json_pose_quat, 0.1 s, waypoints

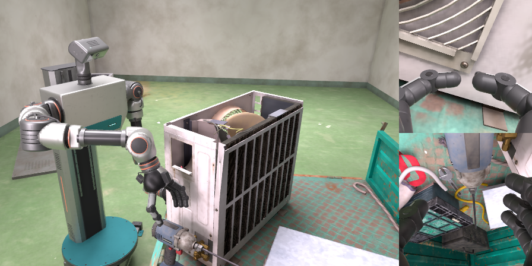R 808 -263 973, 41 7 -91, -3 100 7, 82, tips 0 -51 145, 23 49 147, 0 49 147, -23 49 147. L 631 58 745, 100 -1 0, -1 -97 26, 11, tips 0 16 129, 23 -97 134, 0 -12 130, -23 -99 132. Base. Camera 1362 -867 1583, -55 74 -39, 80 60 1
{"right": {"position": [0.808, -0.263, 0.973], "rotation": [0.208, -0.007, 0.977, 0.037], "gripper": 0.082, "thumb": [0.000, -0.051, 0.145], "index": [0.023, 0.049, 0.147], "middle": [0.000, 0.049, 0.147], "ring": [-0.023, 0.049, 0.147]}, "left": {"position": [0.631, 0.058, 0.745], "rotation": [0.095, 0.701, 0.088, 0.701], "gripper": 0.011, "thumb": [0.000, 0.016, 0.129], "index": [0.023, -0.097, 0.134], "middle": [0.000, -0.012, 0.130], "ring": [-0.023, -0.099, 0.132]}, "base": [0.000, 0.000, 0.000]}

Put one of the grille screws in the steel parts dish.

{"right": {"position": [0.802, -0.277, 1.005], "rotation": [0.204, -0.008, 0.978, 0.034]}, "left": {"position": [0.636, 0.057, 0.745], "gripper": 0.012, "index": [0.023, -0.103, 0.129], "middle": [0.000, -0.015, 0.131], "ring": [-0.023, -0.103, 0.129]}}
